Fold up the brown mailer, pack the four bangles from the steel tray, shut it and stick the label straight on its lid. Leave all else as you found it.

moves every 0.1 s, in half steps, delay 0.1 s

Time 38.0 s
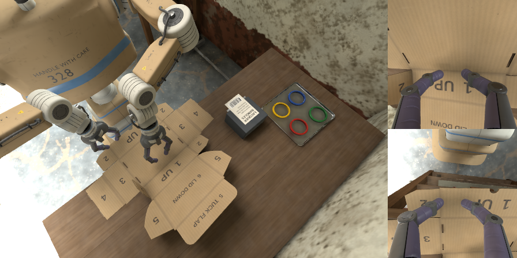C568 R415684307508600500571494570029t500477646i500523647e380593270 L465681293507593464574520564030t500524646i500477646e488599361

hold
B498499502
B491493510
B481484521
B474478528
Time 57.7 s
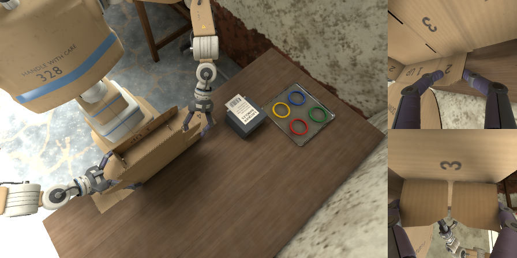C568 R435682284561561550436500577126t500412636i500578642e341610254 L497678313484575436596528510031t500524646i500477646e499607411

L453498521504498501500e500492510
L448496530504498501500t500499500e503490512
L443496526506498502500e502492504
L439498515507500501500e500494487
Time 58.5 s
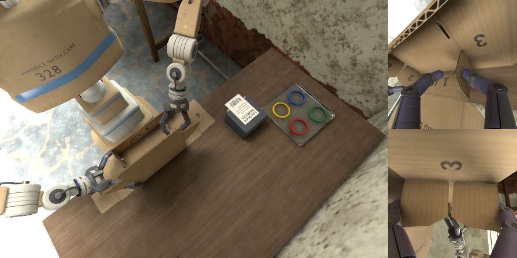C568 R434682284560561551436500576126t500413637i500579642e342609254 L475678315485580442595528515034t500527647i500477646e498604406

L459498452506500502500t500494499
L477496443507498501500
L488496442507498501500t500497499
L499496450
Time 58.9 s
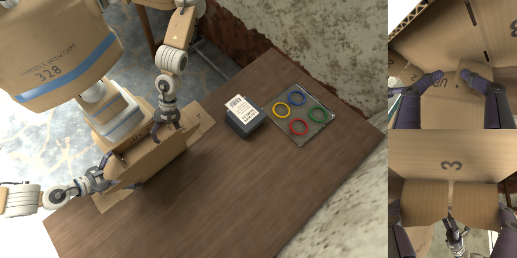C568 R435682284561561550436500577126t500413637i500579642e342609254 L469679304485583446594528517029t500522646i500477646e493603393

L503496467504500501500
L505496484
Lt500501500
hold
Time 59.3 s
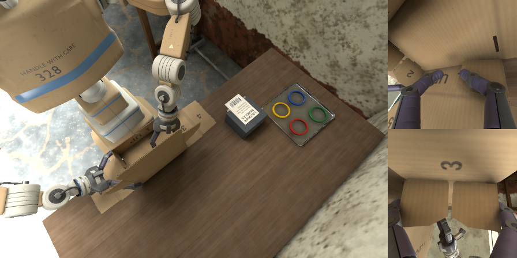C568 R435682284561561550436500577126t500413637i500579642e341609254 L470678299484584448594528517028t500521646i500477646e491603388

Lt500502500
Lt500502500
Lt500503500
Rt500512506i500478507
Lt500502501
L498498509
L497498536496500499500
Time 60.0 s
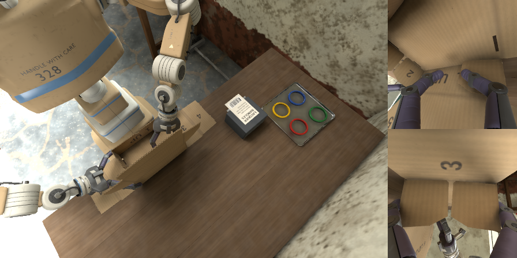C568 R434682284561561550436500577126t500412637i500579642e341609254 L470678299484584448594528517030t500524646i500477646e491603388

L497498564491500498500e531502563
L513498580488502498500e538500584
L532498579492502501500e531504586
L547492579498498509500t500499500
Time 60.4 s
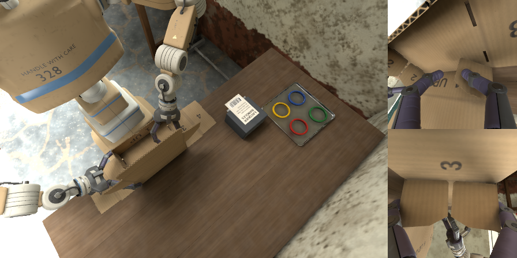C568 R434682284561561550436500577126t500412637i500579642e341610254 L471679309485581444595528516031t500524646i500477646e496603399

L552490582507494521500
L543486578513490536500
L533486575518486548500
L523484574522482553500
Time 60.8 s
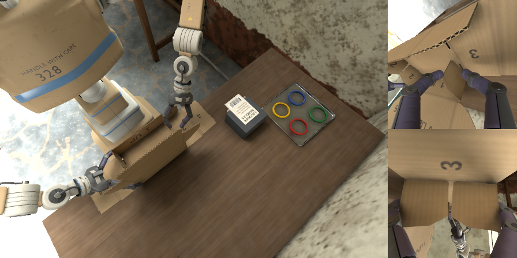C568 R434682284561561550436500577126t500412637i500579642e341609254 L480677325477580445589540520030t500523646i500477646e500603417

L516484579522482553500
L506486592523484549500
L492490591519488541500
L474492561512492530500
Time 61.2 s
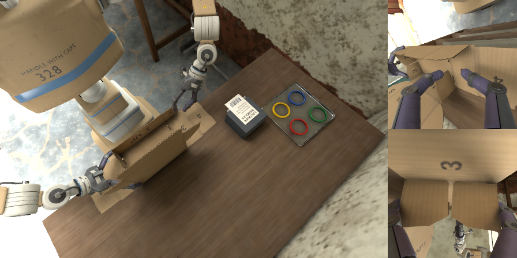C568 R435682284561561550436500577126t500412637i500579642e341609254 L483674344453575453564566540030t500523646i500477646e500605432

L460496524508494519500
L453496491505498509500e500498487
L456496472e504500473
L456496465e506502467
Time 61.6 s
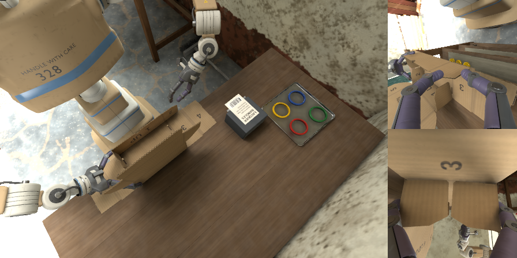C568 R435682285561561550436500577126t500412637i500579642e342609254 L477673349446571455554571545030t500523646i500477646e500606434

L463498466
L490498461
L516500454
L526498449
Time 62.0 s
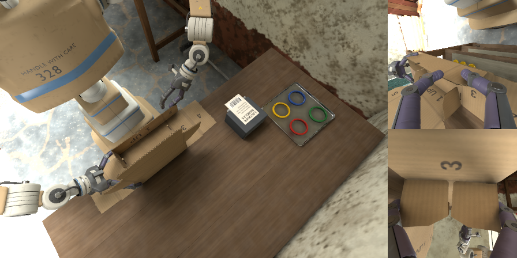C568 R435682284561561550436500577126t500412637i500579642e342609254 L472673340445571455554571545030t500523646i500477646e501607424

L516498444
L501498442
L488498442
L474496446
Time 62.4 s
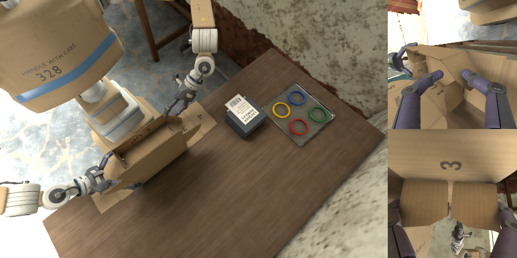C568 R435682284561561550437500577126t500412636i500579642e341609254 L474674330445571456554571545031t500524646i500477646e500607415

L463496453
L452498461t500499499
L443498472
L439498490t500498499e497502485
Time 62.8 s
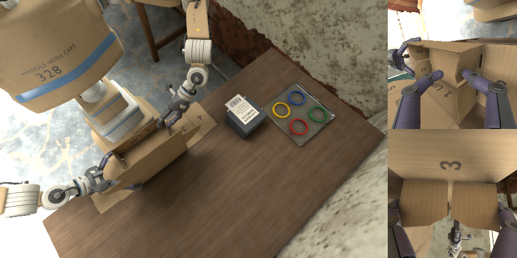C568 R434682284561561550437500577126t500411636i500578642e341609254 L468674320446571455555570545031t500525646i500477646e498608406

L439496503
L450496511
L463498514
L481498511t500499500
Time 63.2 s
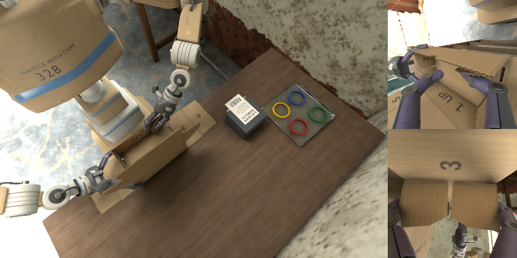C568 R434682285561561551436500577126t500411636i500578642e342609254 L456674319446571455555570545030t500524646i500477646e498608405

hold
hold
L502498501
L528498494
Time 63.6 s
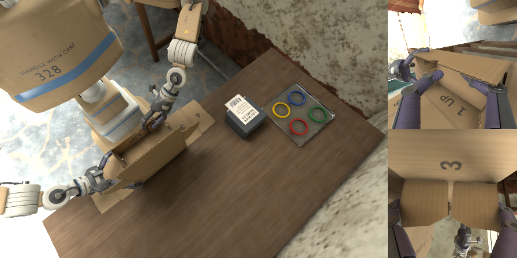C568 R434682285560561551435500576126t500412637i500579642e342609254 L454674320446571455555571545030t500523646i500477646e498609406

L559498491t500499501
R500498500 L574498503
L573498520
L556496529t500501500
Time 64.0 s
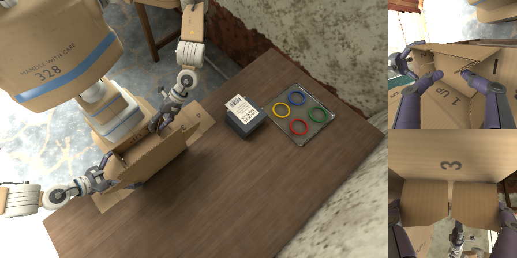C568 R435682284561561551436500577126t500412637i500579642e342609254 L466674319445571455554571545029t500522646i500477646e499608407

L536494526
L527494521
L522496520
L514496514
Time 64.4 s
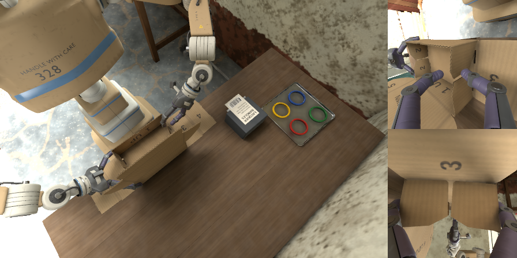C568 R435682284561561551436500577126t500412637i500579642e342609254 L474673324445571455554571545030t500523646i500477646e499607410

hold
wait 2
L497498500
hold
L496498499
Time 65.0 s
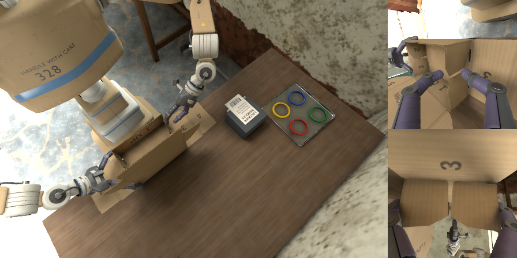C568 R435682284561561550436500577126t500412637i500579642e342609254 L476673325446571455554571545030t500523646i500477646e499606411

L494498501
hold
hold
hold
Rt500506503i500489504 L506500528494500498500t500503500i500497500
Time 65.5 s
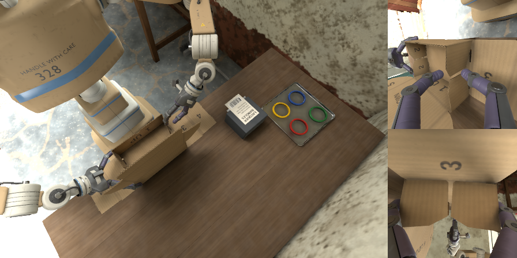C568 R435682284561561550436500577126t500412637i500579642e342609254 L475673325446571455555571545030t500523646i500477646e499607411

Rt500499500i500500501 L517502559488500496500
Ri500504499 L529506598482500493500
Rt500507504i500491504 L535512620479500494500e497510628
Rt500516508i500477508 L533538626475494503500e484526633
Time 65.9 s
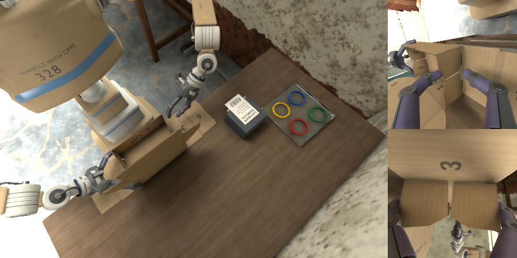C568 R435683284561561550436500577126t500410636i500582641e342609254 L480674339448568448557573539036t500526646i500474647e500608432

Rt500518508i500471508 L527564614469484516500e472548618
L521592599466476529500
Rt500518508i500472508 L517606585467472538500
L510594567474476533500
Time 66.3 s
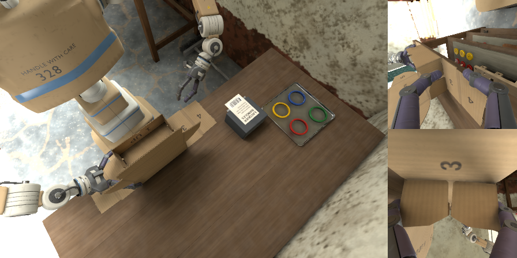C568 R435682285561561550436500577126t500412637i500578642e342610254 L486689360448548430542586528036t500526646i500474647e494621451

L504572552480480525500
L500536526487488513500
L498512509
hold
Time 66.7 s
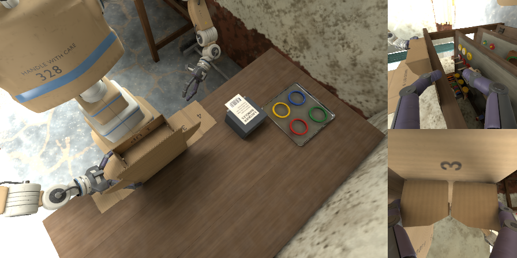C568 R435682284561561550436500577126t500412637i500579642e342610254 L487701369450531419525595520036t500526646i500474646e491631452

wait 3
R497498500
R496498499
hold
hold
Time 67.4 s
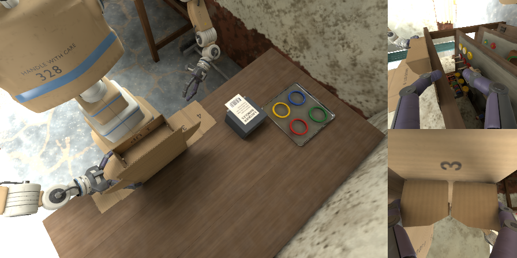C568 R435682284561561550436500577126t500413637i500579642e342610254 L487701369451531419525595521036t500526646i500474646e491631452

hold
L502506494499500502500
L508516486496500505500
L517526475495500506500
L522532469495500506500
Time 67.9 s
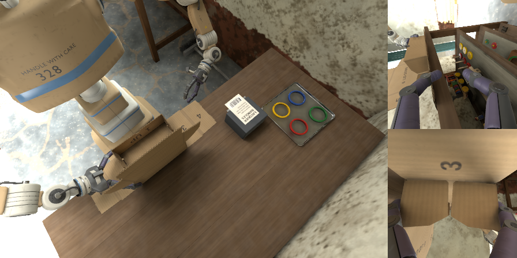C568 R434682284561561550436500577126t500413637i500579642e341610254 L489704367450528418523595519036t500526646i500474646e491633450

R497502500 L526524464496500505500
R497504500 L527512463498500503500
R497508500 L528502461
R497510500 L526494464
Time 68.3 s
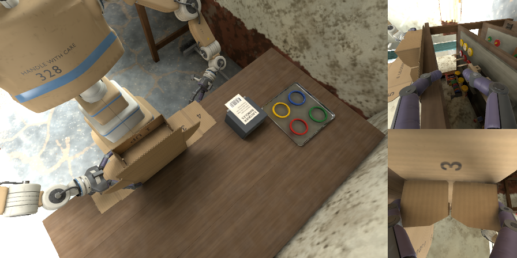C568 R435683284561561550436500577126t500413637i500579642e341610254 L495708359448524418520597516036t500526646i500474646e490644437

L520478475502498497500
L510460487506498492500
L501442496511500486500
L498426493515500481500
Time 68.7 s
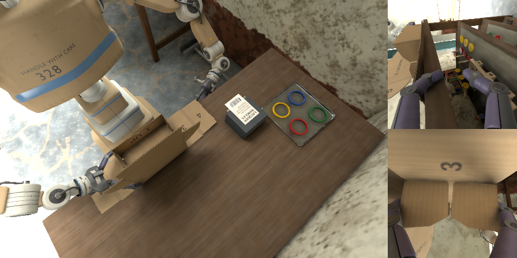C568 R435683284561561550436500577126t500413637i500579642e342610254 L498702356450530419524595520032t500527646i500478645e493637438

L492416488517500478500i500495502
L487412482519500477500i500493502
L484418472520500475500e513414516
L487420459520500472500t500492498i500496500e512430502
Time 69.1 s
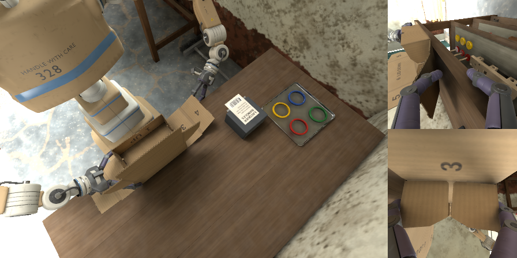C568 R435683284561561550436500577126t500413637i500579642e342610254 L496690354455546423535588531049t500539648i500474647e496623445

L493414451518500471500t500480496e512440489
L501416442514502470500t500477496e510450475
L499424430507502472500t500477496i500499500e513456462
L477448446509502482500t500494499i500499500
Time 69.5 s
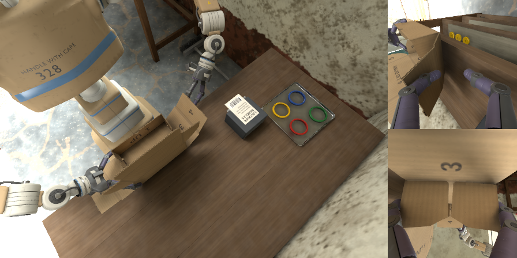C568 R435683284561561551436500577126t500413637i500580642e342610254 L494675343464564431550575543033t500521644i500472647e499608441

R496510502499500502500 L466452453t500504501i500500501
L460458450t500507502
Rt500516508i500470509 L456464447501502496500
L454468448505502494500i500500499
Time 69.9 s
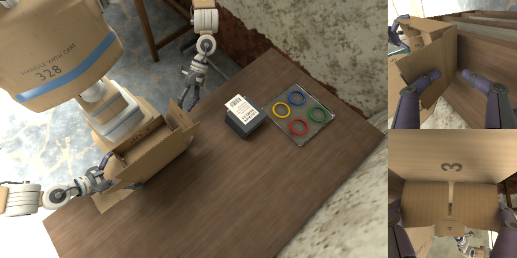C568 R435683284561561550436501577126t500413637i500580642e342610254 L487667333467567433554571545036t500526646i500473647e500604434

L450478450509500489500i500500499
L449488449512498484500
L449504452517498475500e494462408
L456518459521500471500
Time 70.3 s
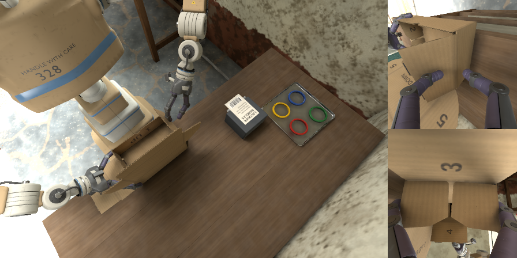C568 R435683284561562550436501577126t500413637i500579642e342610254 L478665324474574438559563550032t500526646i500478645e500601424

L464530471526498464500i500493502
L477540484527496463500i500494502
L483544492527496460500i500493503
L487548497525498459500i500494503
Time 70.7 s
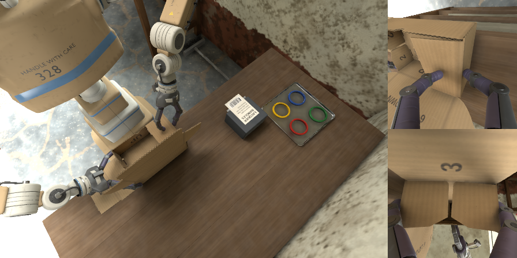C568 R435683284561561550436501577126t500412637i500579642e342610254 L473671319494587451571538559036t500527646i500475646e496593405

L487554500527498457500i500496502
L489558501527498457500t500496499i500506499e433498388
L489550504522500466500t500493499i500513497e435506405
L492538504516500474500
